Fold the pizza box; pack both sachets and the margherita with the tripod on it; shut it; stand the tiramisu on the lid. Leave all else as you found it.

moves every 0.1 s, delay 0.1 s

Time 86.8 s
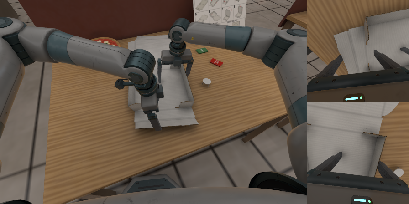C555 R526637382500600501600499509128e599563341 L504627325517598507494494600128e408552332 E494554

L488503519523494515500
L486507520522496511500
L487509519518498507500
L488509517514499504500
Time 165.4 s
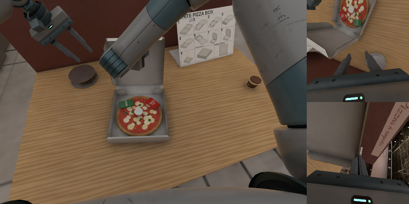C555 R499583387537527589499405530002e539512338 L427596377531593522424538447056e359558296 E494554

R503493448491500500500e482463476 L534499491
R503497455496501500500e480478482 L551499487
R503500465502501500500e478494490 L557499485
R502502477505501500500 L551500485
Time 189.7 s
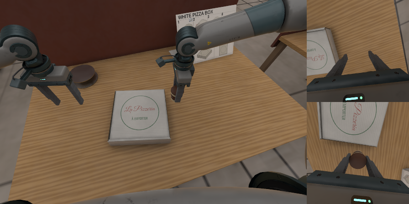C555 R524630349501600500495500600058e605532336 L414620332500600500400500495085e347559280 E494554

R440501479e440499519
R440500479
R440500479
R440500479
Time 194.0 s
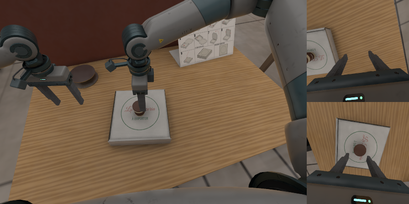C555 R492619333500600500495500600071e572524344 L414620332500600500400500495085e348559280 E494554

R560488479
R557489480
R539493485
R519497492
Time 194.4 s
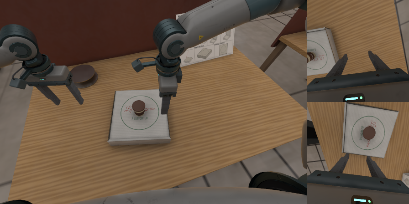C555 R512614326500600500495500600071e593520338 L414620332500600500400500495085e347559280 E494554

hold
R501500500
hold
hold
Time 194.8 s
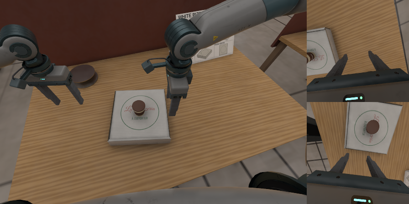C555 R517613324500600500495500600071e597520337 L414620332500600500400500495085e347559280 E494554

hold
hold
hold
hold
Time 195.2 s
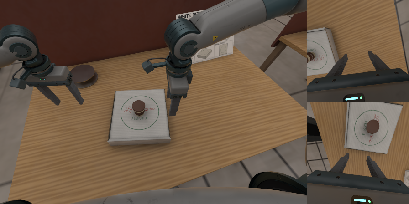C555 R517613325500600500495500600071e597520337 L414620332500600500400500495085e347559280 E494554

hold
hold
hold
hold
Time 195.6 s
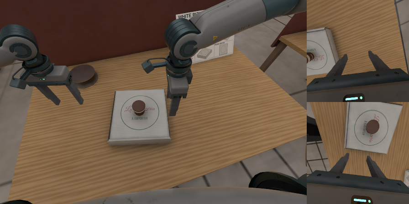C555 R517613325500600499495501600071e597520337 L414620332500600500400500495085e347559280 E494554

hold
hold
hold
hold
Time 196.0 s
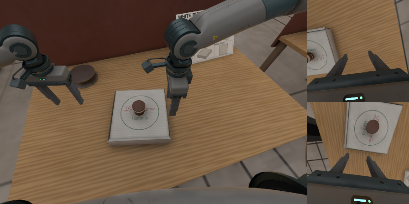C555 R517613325500600500495501600071e597520337 L414620332500600500400500495085e347559280 E494554

done
